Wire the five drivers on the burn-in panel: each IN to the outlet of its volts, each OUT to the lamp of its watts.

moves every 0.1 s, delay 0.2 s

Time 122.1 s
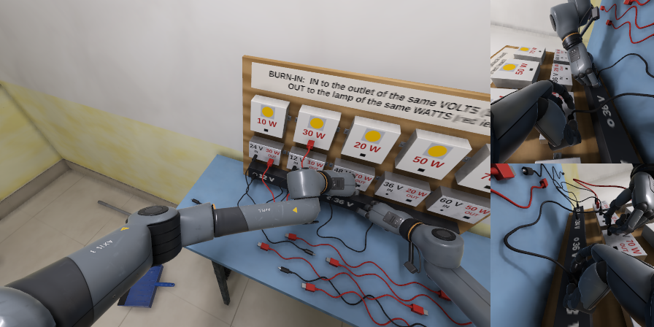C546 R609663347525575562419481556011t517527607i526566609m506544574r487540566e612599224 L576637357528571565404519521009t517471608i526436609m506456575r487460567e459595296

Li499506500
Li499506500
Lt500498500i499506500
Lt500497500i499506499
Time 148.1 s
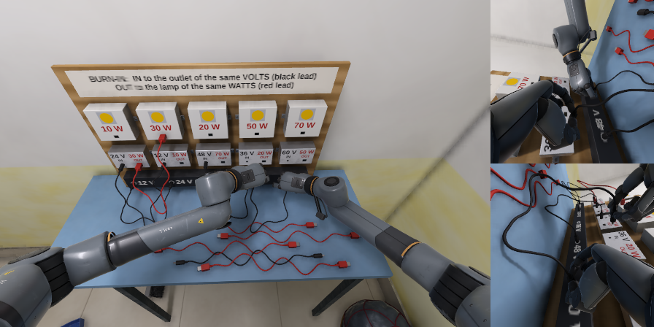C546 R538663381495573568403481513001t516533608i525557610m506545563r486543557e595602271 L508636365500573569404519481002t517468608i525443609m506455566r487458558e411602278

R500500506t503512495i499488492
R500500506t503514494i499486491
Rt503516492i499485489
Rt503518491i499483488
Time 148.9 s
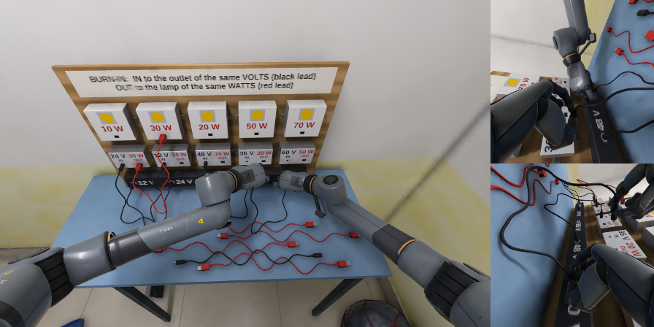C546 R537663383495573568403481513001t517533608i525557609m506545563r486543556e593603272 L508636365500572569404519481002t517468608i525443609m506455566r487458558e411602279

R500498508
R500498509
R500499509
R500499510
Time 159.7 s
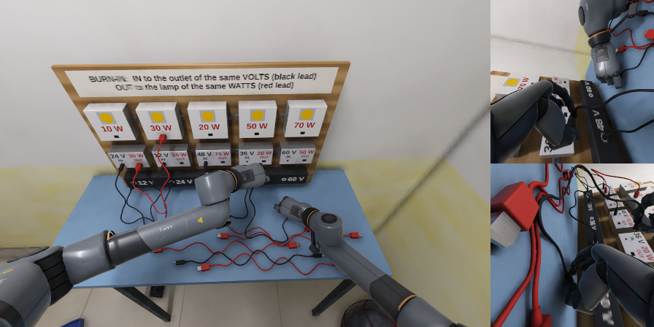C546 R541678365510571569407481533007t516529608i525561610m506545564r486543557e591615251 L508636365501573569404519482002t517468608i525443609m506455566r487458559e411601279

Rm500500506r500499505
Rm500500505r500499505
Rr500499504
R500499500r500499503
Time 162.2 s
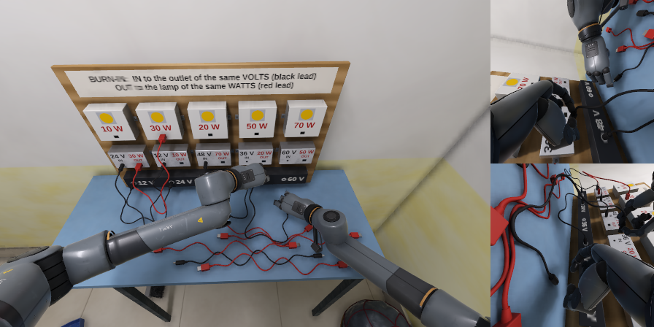C546 R541673363512571570409480536012t517527608i526566609m506543575r487540566e596612249 L508636365501573569404519482002t517468608i525443609m506455566r487458559e411601279

R500514499 Lt502496499
R500509500
R500505500
Rt501500501
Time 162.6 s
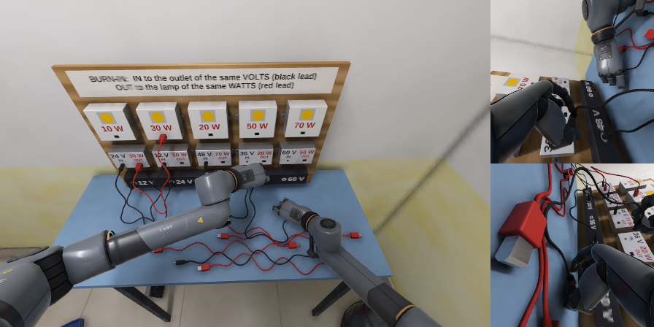C546 R541679363512571570409480536012t516527607i526566609m506543575r487540566e588617247 L508636365501573569404519482002t517468608i525443609m506455566r487458559e411601279

hold
Rt502499501
Rt502502501i500497500
Rt502504501i500495500
Rt501504500
Ri499495500
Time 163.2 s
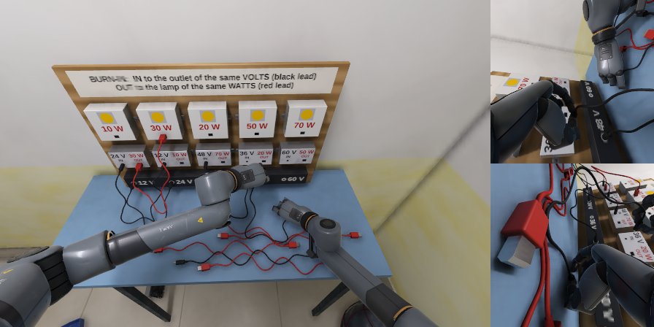C546 R541679363512570570409480536011t516527607i526566609m506543575r487540566e588617247 L508636365501573569404519482002t518468608i525443609m506455566r487458559e411601279

Rt501502500i500495500
Ri500495500
Rt501502500i500495500
R503504499t500503500i499495500
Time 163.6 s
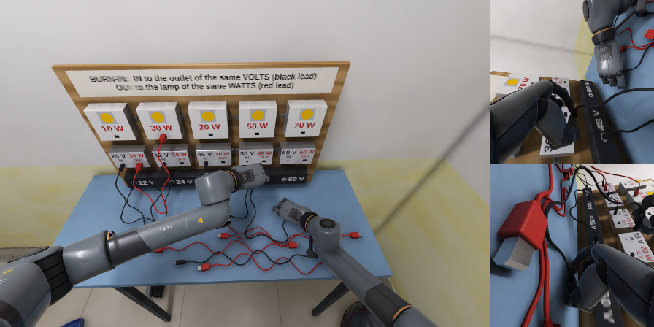C546 R540679363512570570409479536005t517531608i525561609m506543575r487540566e588617247 L508636365501573569404519482002t518468608i525443609m506455566r487458559e411601279

Rt500503500i499495500
Rt500500499i500498499
Rt501503498i500496498m500500498r500500498
Rt501506497i499494496m500500497r500500497
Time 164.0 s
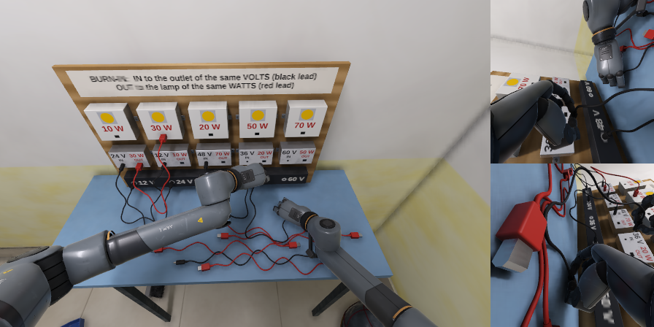C546 R540679363512570570409479536002t517533608i525559609m506543575r487540566e588617247 L508636365501573569404519482002t518468608i525443609m506455566r487458559e411601279

Rm500500497
R502502499t501506498i499492497m500500497r500500497
R502500499m500500497r500500497
R502495500m500500497
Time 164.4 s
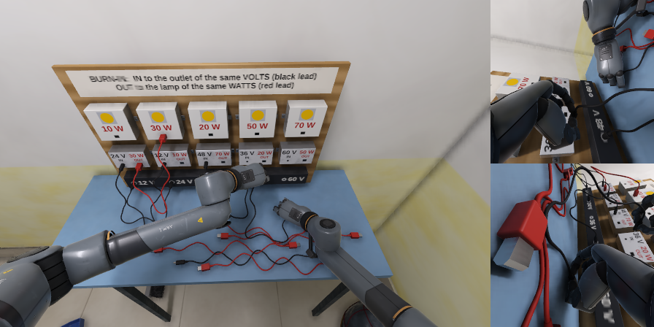C546 R540679363512571570409479536001t517534607i525559608m506543572r487540564e588617247 L508636365501573569404519482002t518468608i525443609m506455566r487458559e411601279

R501488500t501507497m500500497r500500497
R500479500t501506498i499493497m500500497
R499475500t501503499i499496498m500500497r500501497
R500483500t502502500m500500497
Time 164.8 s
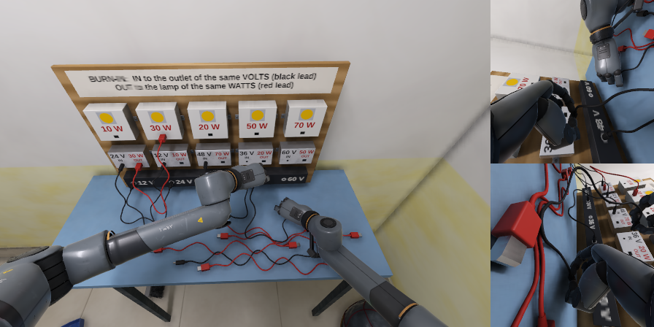C546 R541676363512571570409480537000t516534607i525558609m506544568r487540560e594613248 L508636365501573569404519482002t518468608i525443609m506455566r487458559e411601278

R500494500m500501498r500501499
Rr500501500
Rt501503499m500501500
hold
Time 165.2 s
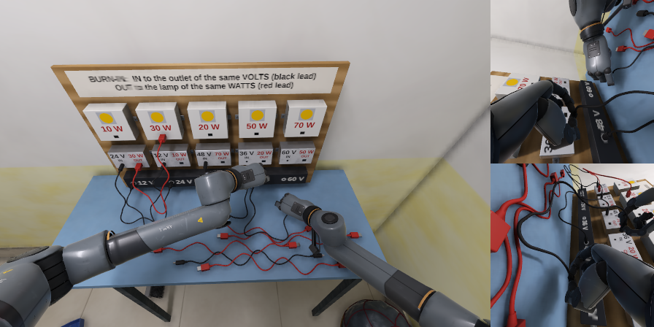C546 R541670363512571570409480537002t517533608i525558609m506544565r487541558e599609251 L508636365501573569404519482002t518468608i525443609m506455566r487458559e411601279

hold
R500496505499497500500
R499493511499493500500
R498491514499491500500
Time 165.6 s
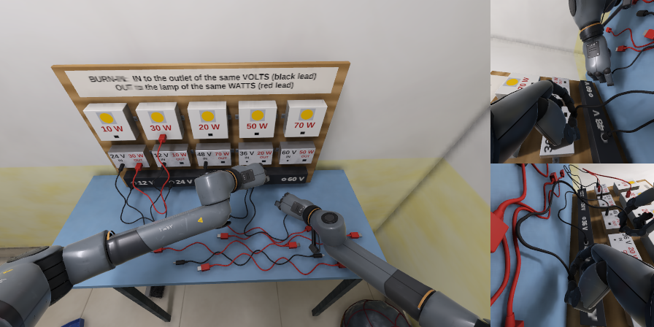C546 R541669364511571570408480535002t517533608i525558609m506545565r487542558e600608253 L508636365501573569404519482002t518468608i525443609m506455566r487458559e411601279

R497491513499491500500m500500501
R498490513499491500500e497497513
R498491513499491500500e495498512
R498491513499492501500e496496514
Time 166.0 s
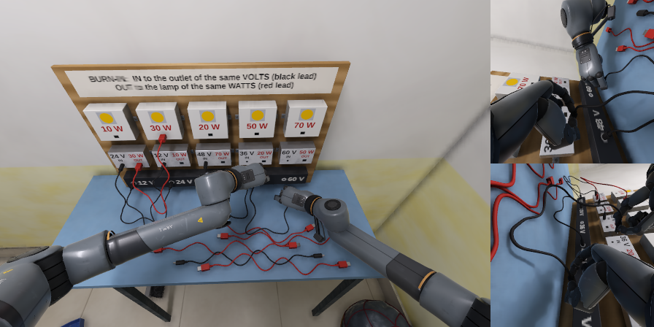C546 R539665369502572570405481523002t517533608i525558609m506545566r487542558e600605259 L508636365501573569404519482002t518468608i525443609m506455566r487458559e411601278

R498491513500492501500e497494515
R499495508500495500500e498496509
hold
hold
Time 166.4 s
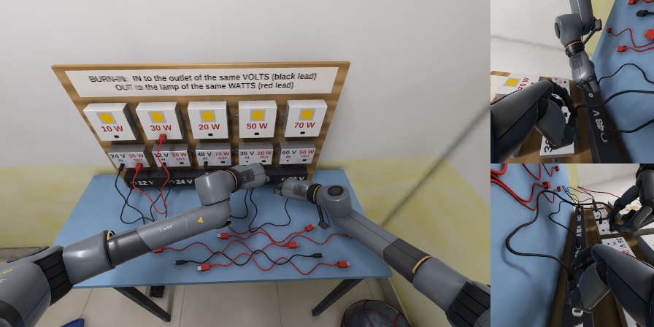C546 R538662374494572569403480513002t517533608i525558609m506545566r487542558e599603264 L508636365501573569404519482002t518468608i525443609m506455566r487458559e411601278

R500499499
hold
hold
hold
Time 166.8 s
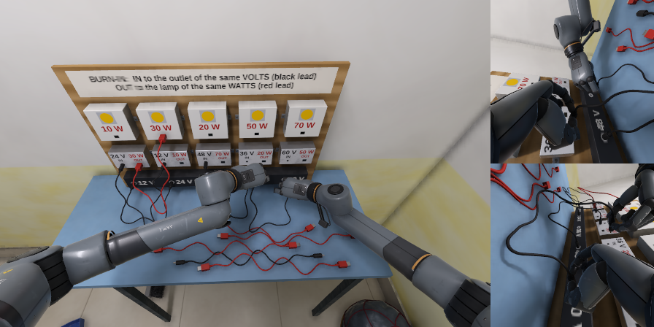C546 R538662374494572569403480513002t517533608i525558609m506545566r487542558e599603265 L508636365501573569404519482002t518468608i525443609m506455566r487458559e411601279

R499500510500499500500t501505498i500494497r500500501
R498500518t501508496i499492495m500500499r500501500
R498500514r500501499
R499500505499500499500t501509497i499491495m500500498
hold
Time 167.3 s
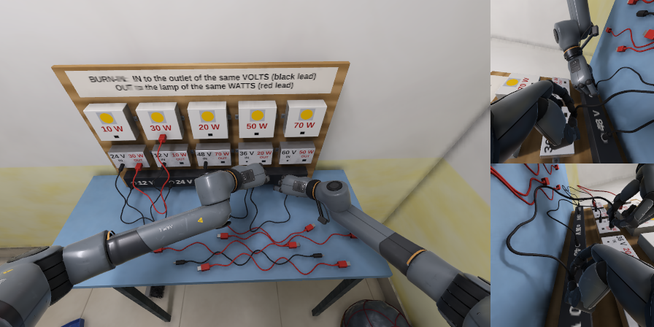C546 R538662379494572569403480512001t517533607i525557609m506545566r487542558e595604269 L508636365501573569404519482002t518468608i525443609m506455566r487458559e411601279

Rr500500499
hold
Lt500496498
hold
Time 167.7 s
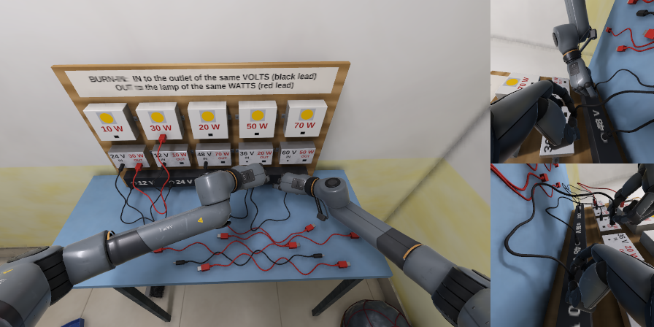C546 R538662379494573568403481512001t516534607i525557609m506545564r486543557e595603269 L508636365501573569404519482002t518468608i525443609m506455566r487458559e411601279

hold
hold
hold
hold
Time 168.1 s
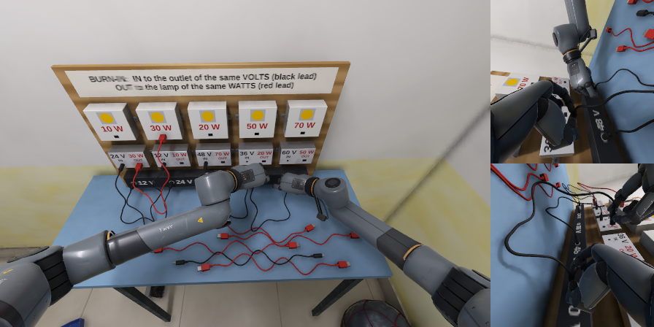C546 R538662379494573568403481512001t516534607i525557609m506545564r486543557e596603269 L508636365501573569404519482002t517468607i525443609m506455566r487458559e411601278

hold
hold
R500500502
R501500504501499500500
R501500505
